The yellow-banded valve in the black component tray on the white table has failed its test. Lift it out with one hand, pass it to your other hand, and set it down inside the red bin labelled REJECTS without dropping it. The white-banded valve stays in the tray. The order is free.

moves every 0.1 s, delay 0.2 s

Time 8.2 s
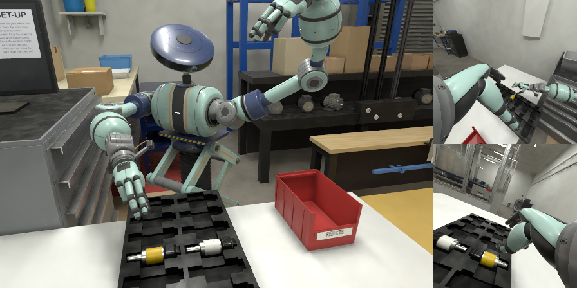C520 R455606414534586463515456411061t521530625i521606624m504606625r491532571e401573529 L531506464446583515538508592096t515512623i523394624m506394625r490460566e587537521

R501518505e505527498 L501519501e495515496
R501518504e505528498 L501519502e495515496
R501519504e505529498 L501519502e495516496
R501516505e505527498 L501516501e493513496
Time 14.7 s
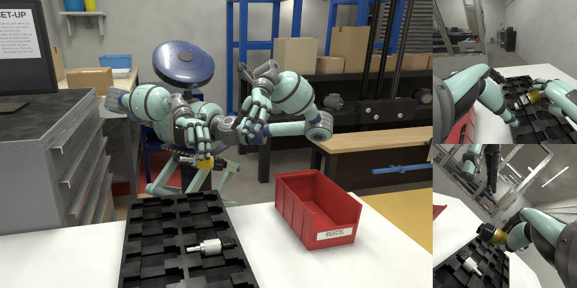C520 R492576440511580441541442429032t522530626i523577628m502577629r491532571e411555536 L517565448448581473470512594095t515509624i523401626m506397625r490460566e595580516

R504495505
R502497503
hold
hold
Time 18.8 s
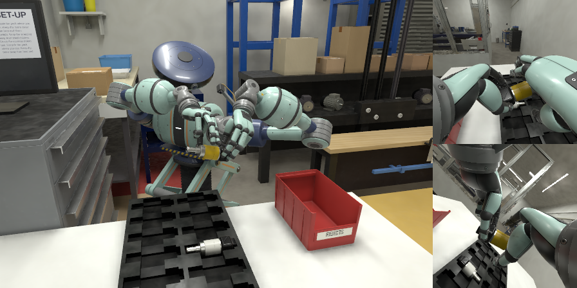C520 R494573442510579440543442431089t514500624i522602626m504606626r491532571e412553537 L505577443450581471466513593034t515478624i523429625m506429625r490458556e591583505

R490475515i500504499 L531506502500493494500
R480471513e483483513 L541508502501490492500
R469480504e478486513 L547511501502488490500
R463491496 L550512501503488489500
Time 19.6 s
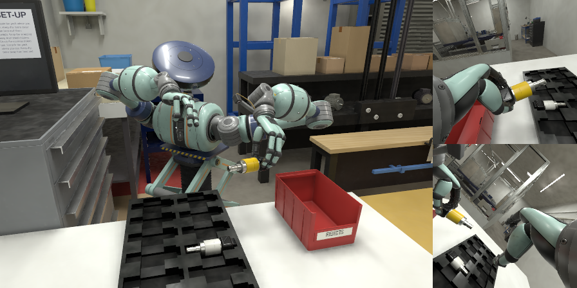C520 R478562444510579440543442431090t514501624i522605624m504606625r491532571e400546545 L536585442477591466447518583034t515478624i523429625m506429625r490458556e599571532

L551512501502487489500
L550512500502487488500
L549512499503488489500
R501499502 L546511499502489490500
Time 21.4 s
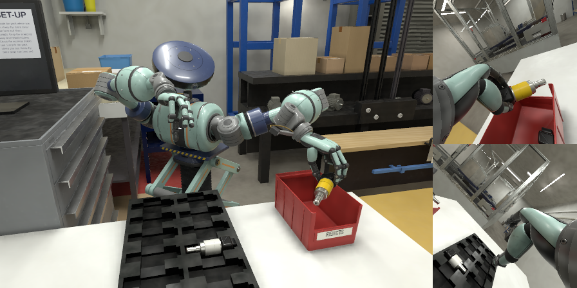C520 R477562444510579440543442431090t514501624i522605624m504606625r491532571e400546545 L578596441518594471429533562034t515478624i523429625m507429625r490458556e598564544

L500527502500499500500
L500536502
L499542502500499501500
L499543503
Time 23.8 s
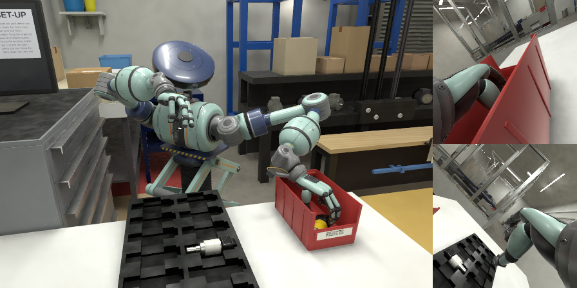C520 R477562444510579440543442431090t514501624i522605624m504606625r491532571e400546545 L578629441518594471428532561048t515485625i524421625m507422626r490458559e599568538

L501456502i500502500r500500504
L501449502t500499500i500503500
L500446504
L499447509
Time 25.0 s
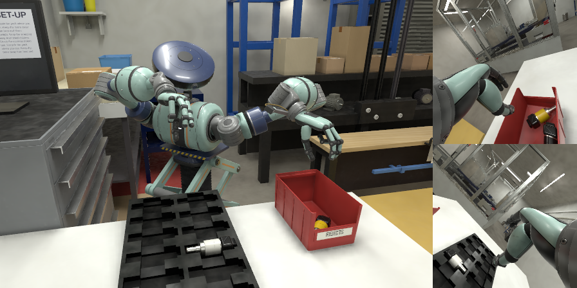C520 R477562444510579440543442431090t514501624i522605624m504606625r491532571e400546545 L575583450518594471428532561046t515484625i524423625m507423626r490459565e597561550

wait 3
L502500501
hold
L502500501
hold
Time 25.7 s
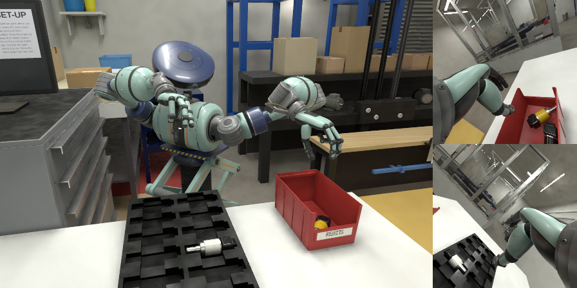C520 R477562444510579440543442431090t514501624i522605624m504606625r491532571e400546545 L576582450518594471428532561046t515484625i524423625m507423626r490459565e597561550

hold
hold
hold
hold
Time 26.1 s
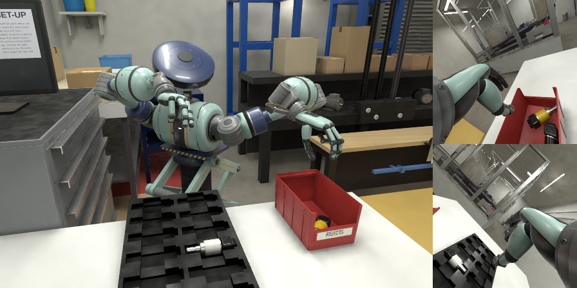C520 R477562444510579440543442431090t514501624i522605624m504606625r491532571e400546545 L576583450518594471428533561046t515484625i524423625m507423626r490459565e597561550

hold
hold
hold
hold
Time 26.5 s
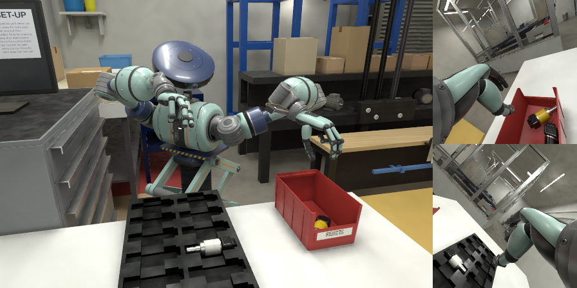C520 R477562444510579440543442431090t514501624i522605624m504606625r491532571e400546545 L576583450518594471428533561046t515484625i524423625m507423626r490459565e597561550

done
